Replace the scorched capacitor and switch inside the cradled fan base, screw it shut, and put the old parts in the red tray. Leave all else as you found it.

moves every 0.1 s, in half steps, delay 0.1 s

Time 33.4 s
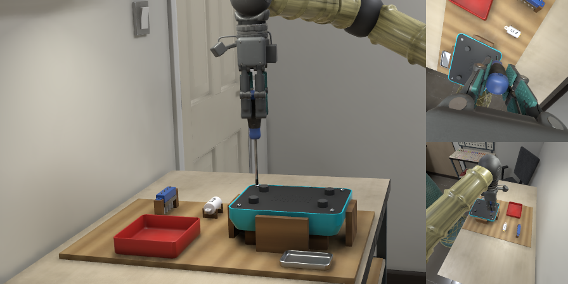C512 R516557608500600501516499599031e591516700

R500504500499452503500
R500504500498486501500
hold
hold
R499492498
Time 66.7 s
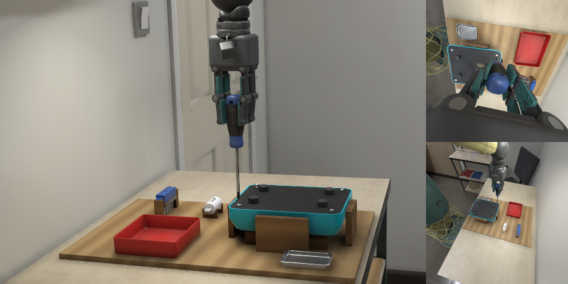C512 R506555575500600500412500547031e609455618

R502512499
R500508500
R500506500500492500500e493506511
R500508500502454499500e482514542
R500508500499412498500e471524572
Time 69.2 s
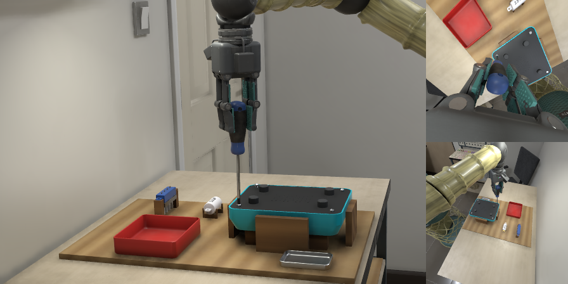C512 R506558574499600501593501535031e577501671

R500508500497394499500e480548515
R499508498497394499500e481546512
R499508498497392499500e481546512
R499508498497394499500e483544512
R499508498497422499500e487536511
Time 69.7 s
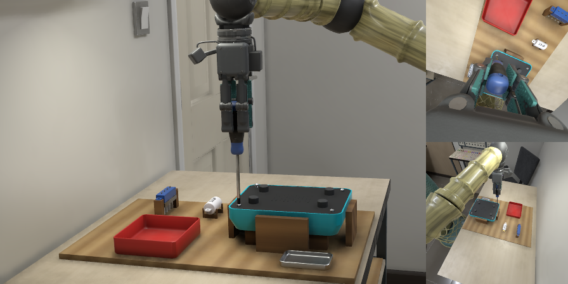C512 R506558575500600502511499599031e572512673

R499508498496462499500
hold
hold
R499506498
R499494498
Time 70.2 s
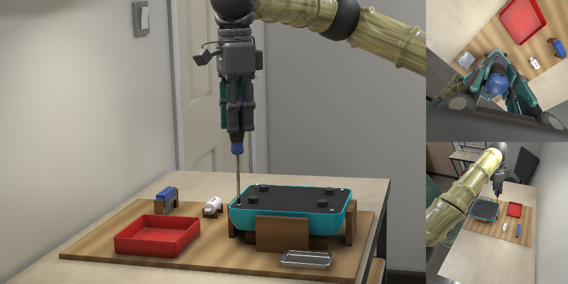C512 R506558575499600501476499597031e570516674

R499482498497506499500
R501480497498544501500e509478495
R501488497500586500500e515468493
R500496500500604500500e517462493
R500498500500606500500e518460492
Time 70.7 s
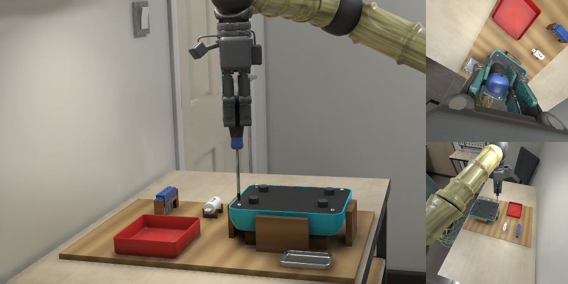C512 R506555574500600500509500600031e572512673

R500496500500608500500
R502496499500608500500e519458488
R502496499500606500500
R500498500500606500500e520458485
R500496500500608500500
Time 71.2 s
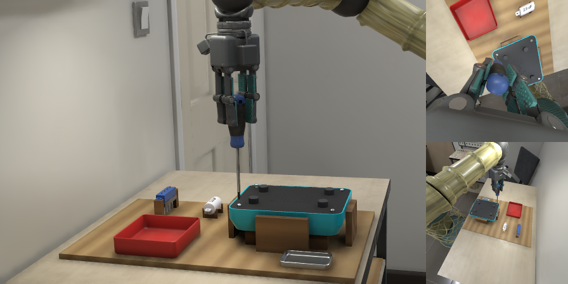C512 R506555574500600500589500546031e578500670

R500496500500608500500e523456480
R500494500500608500500
R501496502500610500500e524454476
R500496500500612500500
R500498500500612500500e528452468
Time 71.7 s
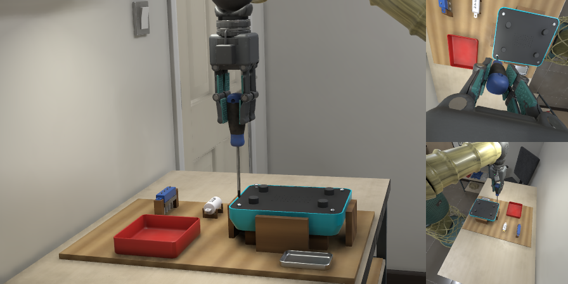C512 R506554575500600500586500448031e584488665

R500496500500612500500
R500496500500616500500e531450459
R502494499500616500500
R500496500500618500500e534450449
R500496500500618500500
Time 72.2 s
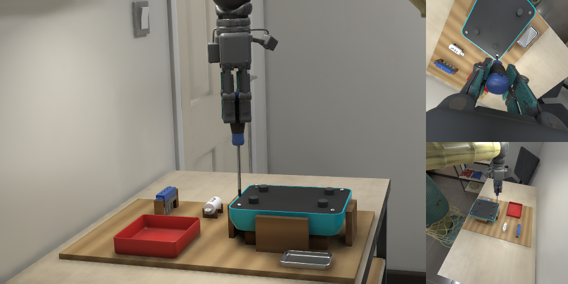C512 R506553575500600500495500400031e593474654

R500496500500618500500e535452438
R500496500500618500500
R500496500500618500500e537456427
R500496500500616500500e536460423
R500496500502616499500e536464417
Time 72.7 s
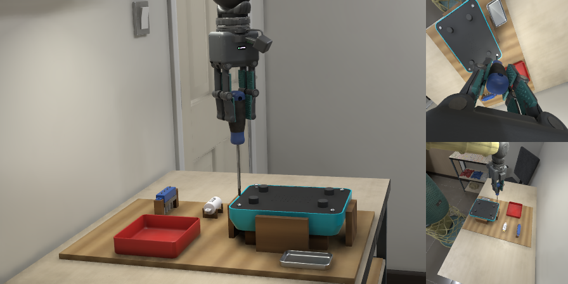C512 R506553575500600500408500461031e603461637

R501496502502616499500
R500496500501578502500e525480440
R500496500501530502500
hold
hold
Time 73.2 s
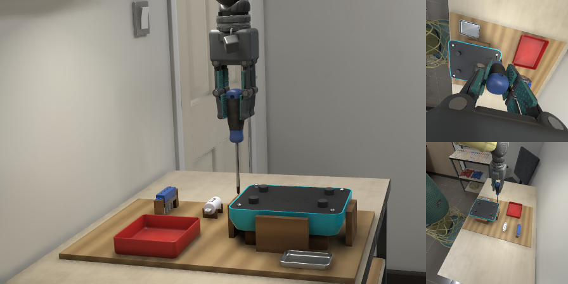C512 R506552574500600500407500538031e610455620

R501508497500500500500
R503514497
R502518499
R500518500
R500516500
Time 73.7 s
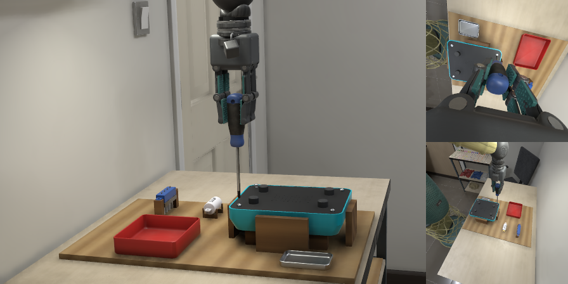C512 R506555575500600500408500539031e609455619

R500514500
R500510500
R500506500500492500500
R500506500502450499500e482516542
R498506501502406499500
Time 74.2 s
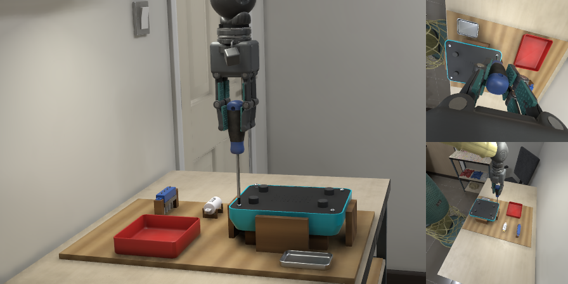C512 R506557575500600500407500536031e608456620

R496506501499386498500e460538591
R496506501499382498500
R497504499499380498500e457546583
R499504496499380498500
R499504498499380498500e459554570
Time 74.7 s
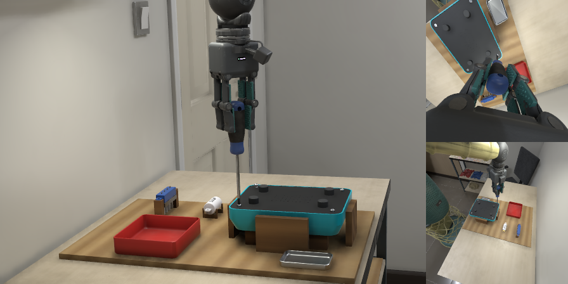C512 R506558575500600500413500451031e599465641

R499504498500382500500
R501504497498380501500e463556562
R501504497498382501500e462558558
R501504497497382499500
R502504499497386499500e467558546
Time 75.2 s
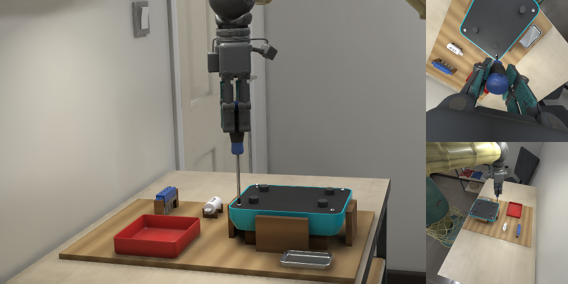C512 R506558574499600501518501402031e589478656

R502504499499386498500
R502504499499386498500e470558537
R500504500497388499500
R500504500497392499500e474554531
R500504500497392499500
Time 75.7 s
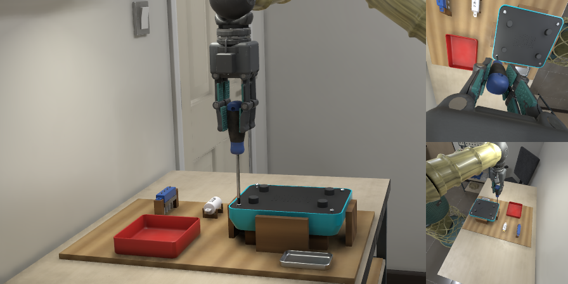C512 R506558574499600501591501458031e582492666

R502504499500390500500e476548523
R502504499500392500500
R500504500498392501500e478548517
R500504500497392499500
R500504500499392498500e480548515
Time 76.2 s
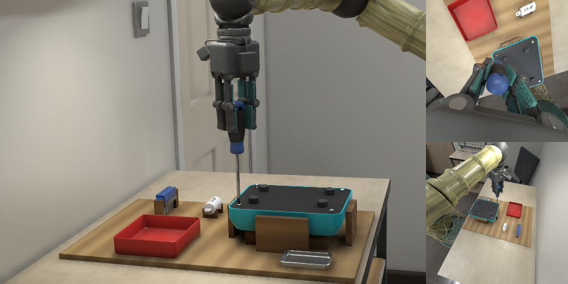C512 R506557575500600501577500563031e576504672

R500504500500392500500
R500504500498392501500e481546512
R500504500498394501500
R500504500497428499500e487530506
R499504498499472498500
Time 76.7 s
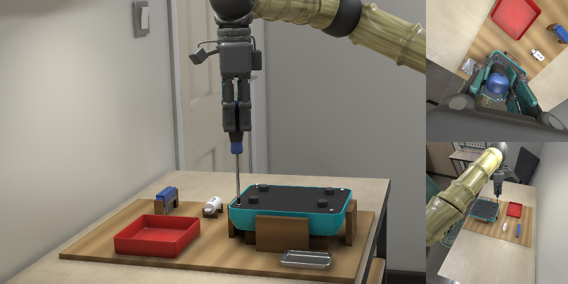C512 R506557575499600501487499599031e571514674

hold
hold
R499492498
R499482498498508501500
R501480497500546500500e510480497
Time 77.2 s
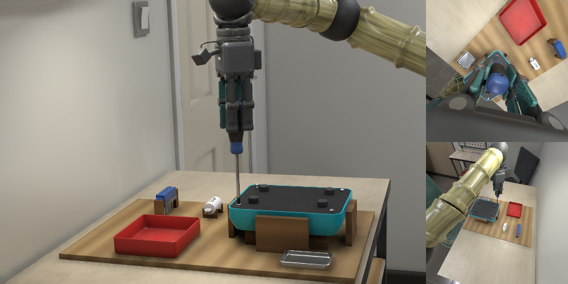C512 R506557575500600500475500597031e571516674

R502488499500586500500e515468493
R500496500500604500500e517462493
R500498500500608500500
R502498499500608500500e520458489
R501496497500606500500
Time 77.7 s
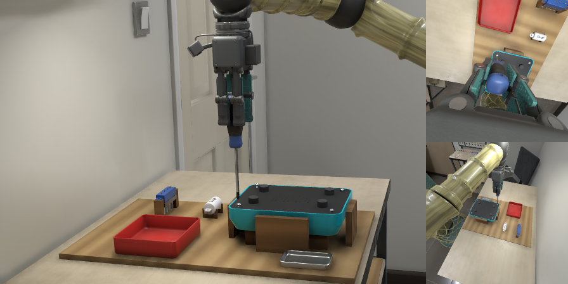C512 R506555575500600500547500588031e575507673

R502496499500606500500e518458486
R500496500500608500500
R500498500500608500500e522458483
R500496500500608500500
R500496500500608500500e524456477
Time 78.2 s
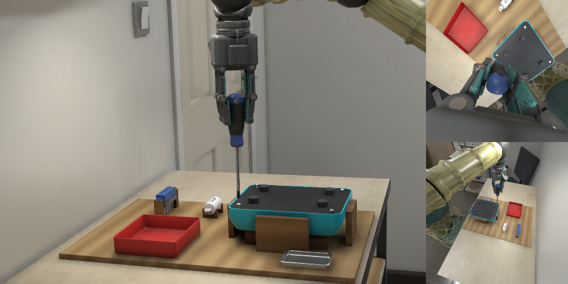C512 R506554575500600500600500507031e580495669

R501494497500610500500
R502496499500612500500e526452471
R500496500500612500500
R500498500500612500500e528452464
R500496500500616500500
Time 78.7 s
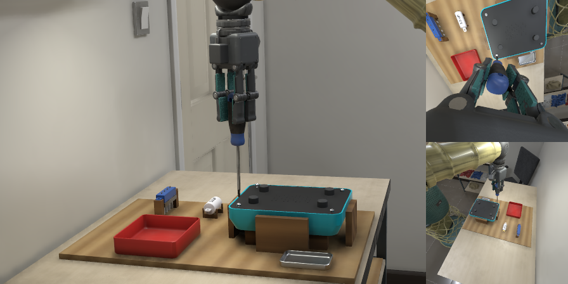C512 R506553575500600500565500424031e588482661

R502494499500616500500e531448454
R501494497500616500500
R500496500500618500500e534450443
R500496500500618500500
R500496500500618500500e537454431
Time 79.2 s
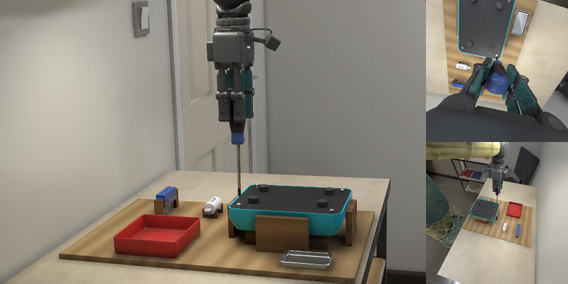C512 R506553575500600500452500412031e597468648

R502496499500618500500e536458428
R500496500500618500500e536462421
R500496500500618500500e536464415
R501496497502614499500e533470414
R501496497503578501500
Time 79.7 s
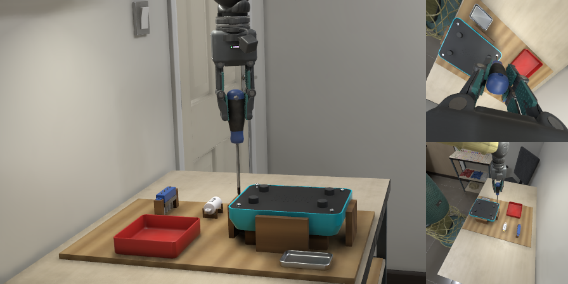C512 R506552575500600499400500505031e607457627

R500498500501532502500
hold
hold
hold
hold
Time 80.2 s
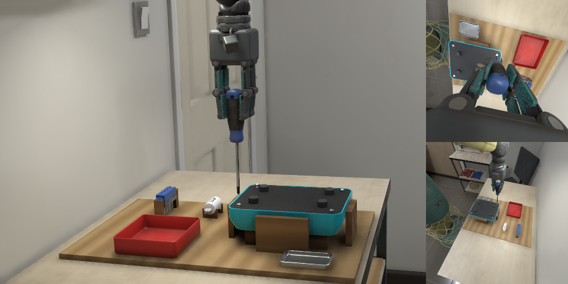C512 R506552575500600500408500539031e610455619

R500506500
R499514503
R499520503
R500518500
R502516499
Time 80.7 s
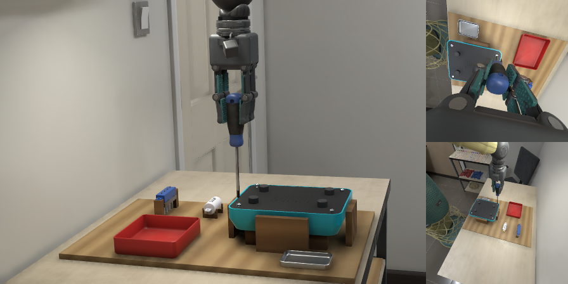C512 R506554575500600500408500539031e609455619

R502512499
R500510500
R499506498500492500500
R499506498502450499500e480514542
R499506498501406497500
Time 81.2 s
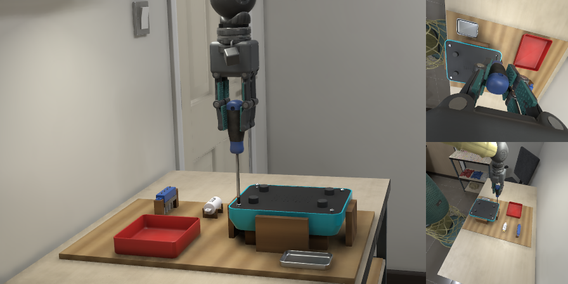C512 R506557575499600500407500537031e608456619

R497506503499386496500e460538593
R499506503497382499500
R499504498499380498500e460546584
R499504496500380500500
R497504499499380498500e460552572
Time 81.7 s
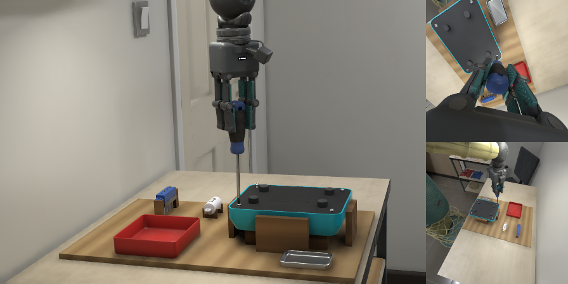C512 R506557575500600500419500441031e599464640

R499504498497380499500e461556569
R500504500498380501500e464558564
R502504499498382501500
R502504499497384499500e467556553
R502504499497386499500
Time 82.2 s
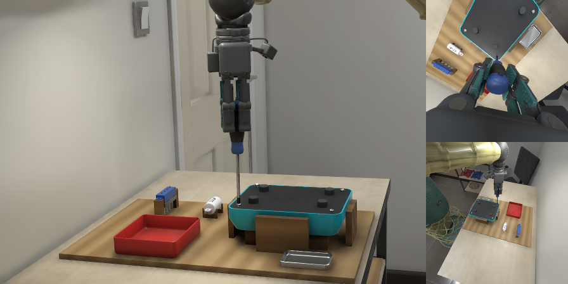C512 R506557574500600501518501402031e590478656

R500504500497386499500e467558542
R500504500497388499500
R500504500497388499500e469556533
R500504500499390498500e470556531
R502504499499392498500
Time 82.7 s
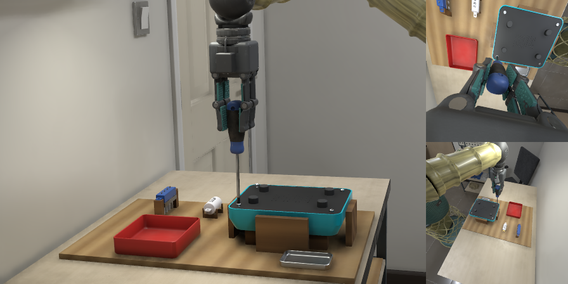C512 R506557575500600501595501467031e582491666

R501504497497392499500e478550522
R501504497497390499500
R500504500499392498500e476550518
R500504500500394500500
R500504500500392500500e480546515
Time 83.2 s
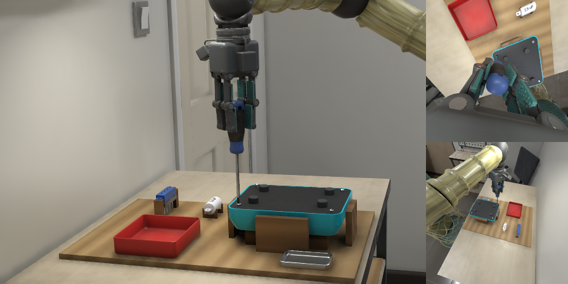C512 R506557575500600500577500564031e576504671

R500504500498392501500
R498504501497394499500e482544510
R498504501499396498500
R500504500500428500500e487530506
R502504499498470501500
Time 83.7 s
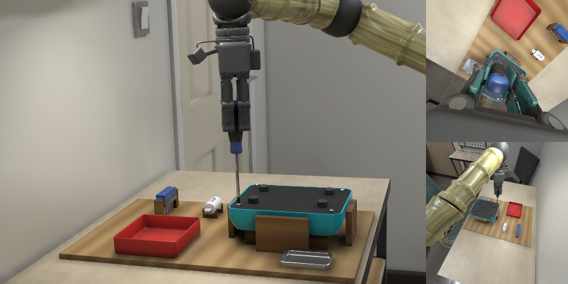C512 R505557575500600501488500599031e571514674

hold
R499504498
hold
R499494498
R499482498500504500500
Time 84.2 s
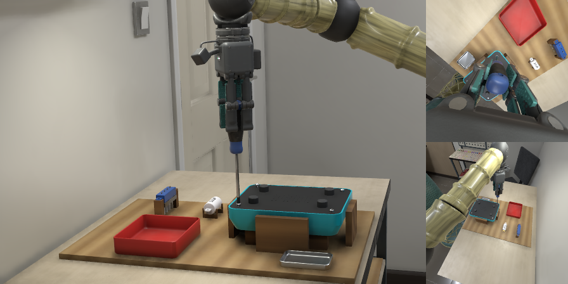C512 R506557575500600500475500597031e571516674

R501480497500538500500
R501488497500580500500e515468493
R502494499500602500500e515466493
R500498500500606500500
R500496500500608500500e520458489
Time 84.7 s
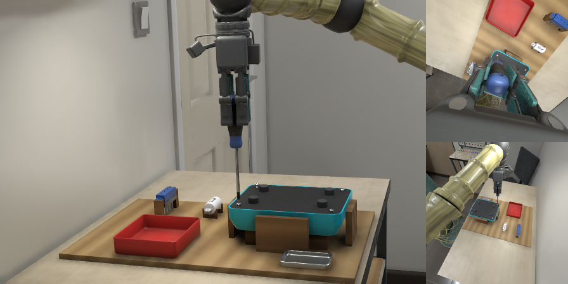C512 R506555575500600500514500599031e573510673

R501496497500606500500
R502496499500608500500e519460488
R502496499500608500500
R500496500500608500500e522456483
R500496500500606500500
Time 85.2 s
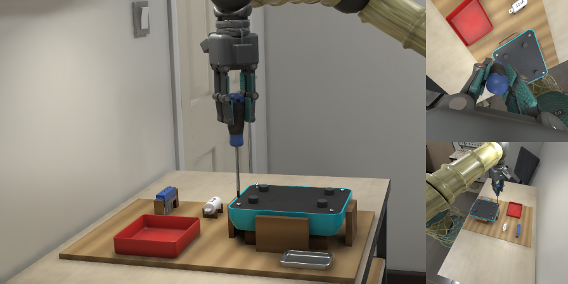C512 R506554575500600500595500531031e579498670

R500496500500606500500e522456478
R502496499500608500500
R501496497500612500500e526452469
R501496497500612500500
R500496500500612500500e528452464
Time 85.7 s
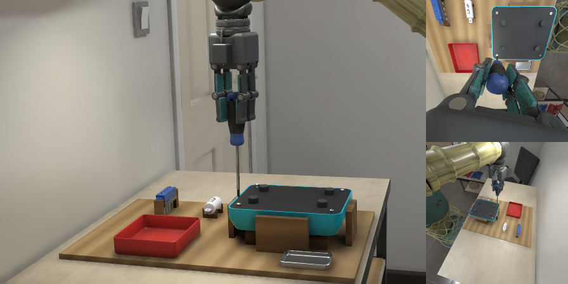C512 R506553575500600500575500434031e586485663

R500496500500614500500
R500496500500618500500e531448454
R502496499500618500500
R500496500500616500500e534450443
R500496500500618500500
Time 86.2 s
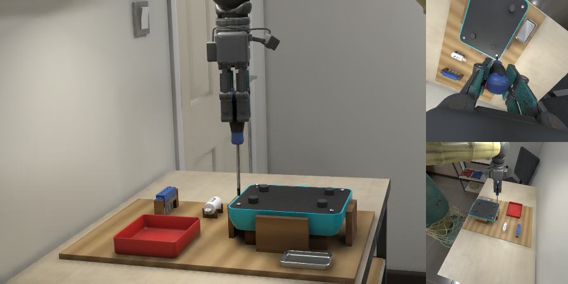C512 R506553575500600500477500403031e595471652

R500496500500620500500e537454431
R502494499500620500500
R502496499500618500500e536460423
R500496500502618499500
R500496500502618499500e533468412
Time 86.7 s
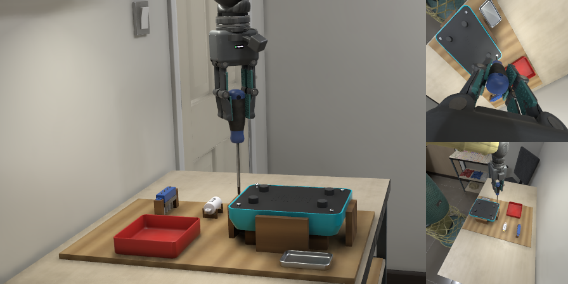C512 R506552575500600500402500478031e605459633

R499496498501586502500
R500498500501538502500
hold
hold
R502500499500500500500
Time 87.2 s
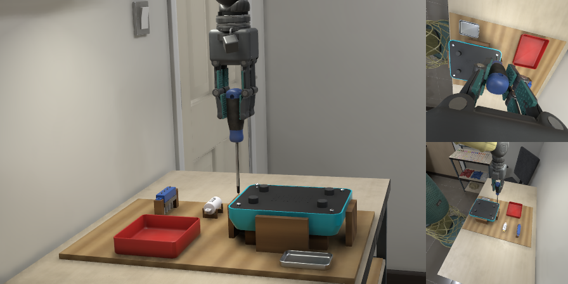C512 R506552575500600500408500539031e610454619

R502506499
R501512502
R501518502
R500518500
R499516498
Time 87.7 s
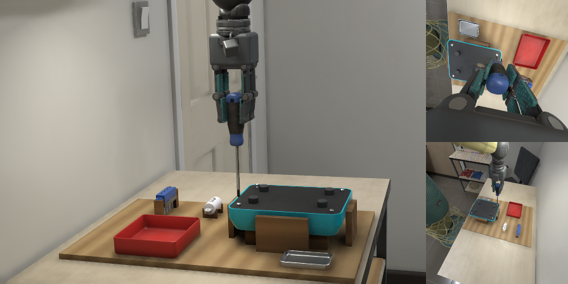C512 R506554575500600500408500539031e609455619

R500514500
R500510500
R500506500500492500500
R500506500500450500500e481516546
R500506500499406498500
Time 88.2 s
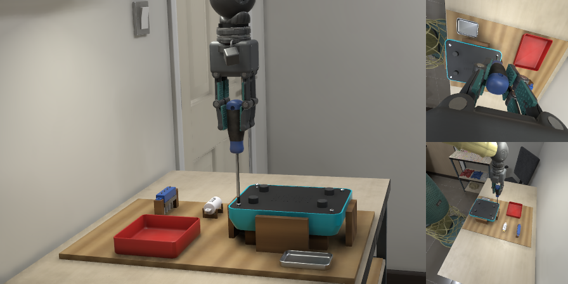C512 R506557575500600500407500538031e608455619

R499506503499386498500e460536593
R498506501499380498500
R499504496499380498500e457548583
R499504496499382498500
R500504500499382498500e460552572
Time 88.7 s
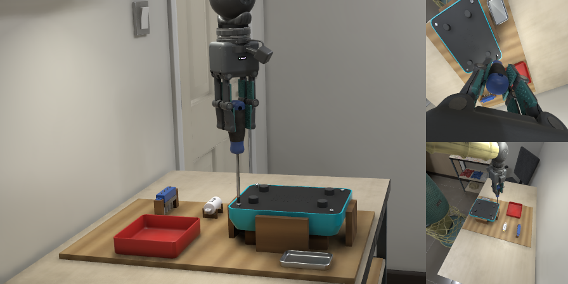C512 R506557575499600500413500450031e599464640

R500504500498382501500
R500504500498380501500e463556562
R499504498499380498500e462560558
R499504498499384498500
R500504500497386499500e469556546
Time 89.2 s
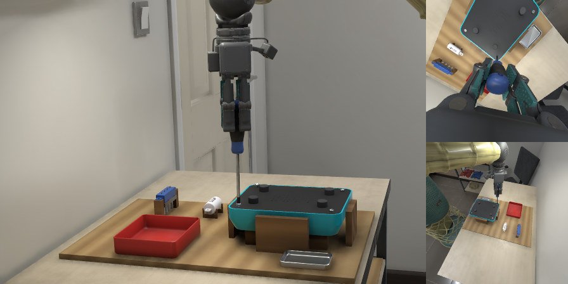C512 R506557575500600501507501400031e590478656

R502504499498386501500
R502504499497386499500e471558541
R500504500497388499500
R500504500497390499500e472554532
R502504499497390499500
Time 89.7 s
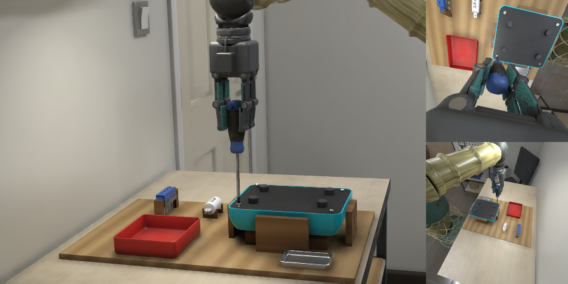C512 R506557575500600501594501467031e582491666

R502504499499392498500e476552523
R500504500499392498500
R500504500499392498500e476550518
R500504500499392498500
R500504500499392498500e479546513
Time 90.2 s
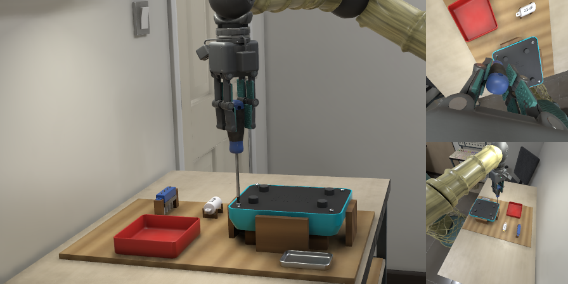C512 R506557575500600500577500563031e576504672

R500504500500392500500
R500504500500392500500e482544510
R500504500499396498500
R500504500499428498500e487530506
R500504500499470498500
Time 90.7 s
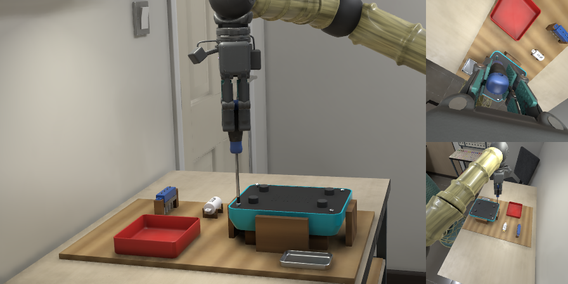C512 R506557575500600500489500599031e572514674

hold
hold
R502492499500500500500
R502480499500508500500
R501480497500546500500e508476493
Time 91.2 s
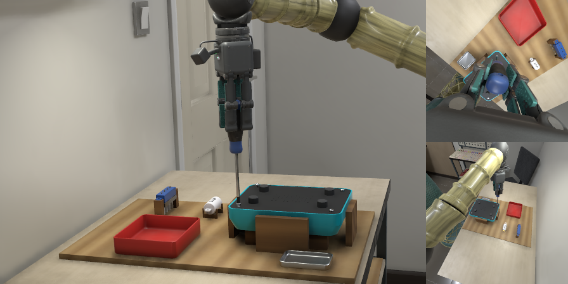C512 R505557575500600500475500597031e571516674

R501490497500586500500e512468492
R499496498500602500500e516462491
R500496500500606500500
R502496499500606500500e520460489
R502496499500608500500
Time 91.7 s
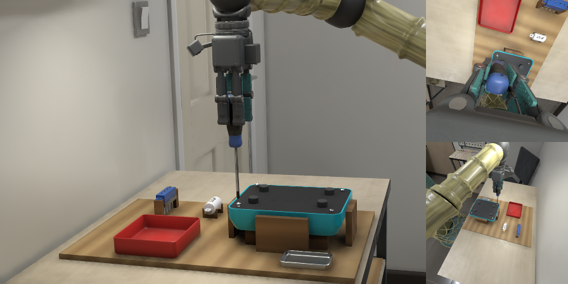C512 R505554575500600500546500589031e575507672

R500498500499608498500e518458486
R500496500500608500500e518458486
R500496500502608499500
R502496499500606500500e525456479
R501496497500608500500
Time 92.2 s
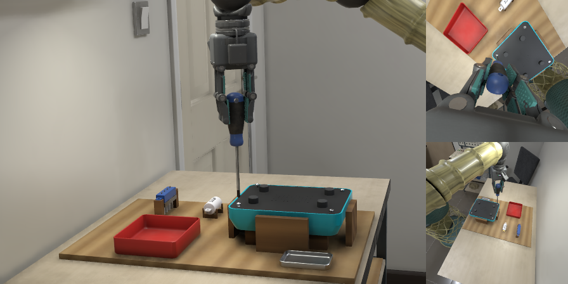C512 R506554575500600500600500507031e580495668

R500496500500610500500e526454475
R500496500500612500500
R500498500500612500500e528452468
R500496500500612500500
R500496500500614500500e531450459
